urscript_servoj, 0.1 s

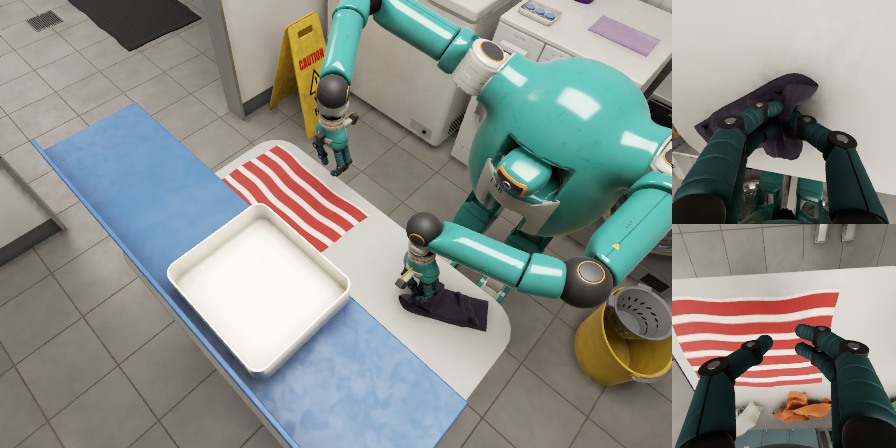R joints 111 101 -101 116 103 -77 -56, 393 -395 973, 0 0 -100, 1 100 0, 24, tips 0 -21 145, 12 20 147, -12 20 147. L joints 96 20 -78 79 -100 94 -15, 463 -23 858, 3 20 -98, -6 -98 -20, 2, tips 0 11 146, 12 -8 147, -12 -8 147. Torso joints 459. Base. Camera 929 112 1809, -41 -37 -83, -69 72 2
servoj([1.9460, 1.7687, -1.7693, 2.0248, 1.7953, -1.3397, -0.9690]) # right
rq_move(206) # right
set_thumb([0.000, -0.021, 0.145]) # right
set_index([0.012, 0.020, 0.147]) # right
set_middle([-0.012, 0.020, 0.147]) # right
servoj([1.6733, 0.3559, -1.3619, 1.3825, -1.7489, 1.6476, -0.2614]) # left
rq_move(251) # left
set_thumb([0.000, 0.011, 0.146]) # left
set_index([0.012, -0.008, 0.147]) # left
set_middle([-0.012, -0.008, 0.147]) # left
set_torso([0.459])
set_base([0.000, 0.000, 0.0000])

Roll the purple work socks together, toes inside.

set_thumb([0.000, -0.021, 0.146]) # right
servoj([1.6359, 0.4401, -1.3137, 1.4696, -1.7393, 1.5886, -0.2349]) # left
rq_move(255) # left
set_thumb([0.000, -0.022, 0.125]) # left
set_index([0.012, 0.019, 0.132]) # left
set_middle([-0.012, 0.017, 0.133]) # left
set_base([0.000, 0.000, 0.0001])
